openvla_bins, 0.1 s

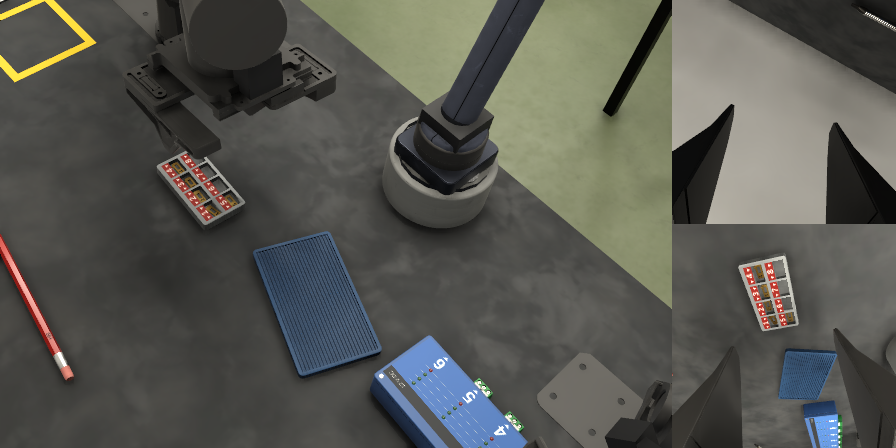R -106 -86 683, 0 69 73, 78 -46 43, 75. L 80 200 435, -87 48 10, 47 88 -13, 75. Camera 1457, 10 -57 -82

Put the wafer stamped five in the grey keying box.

126 124 129 128 128 128 253 128 128 128 128 128 128 255
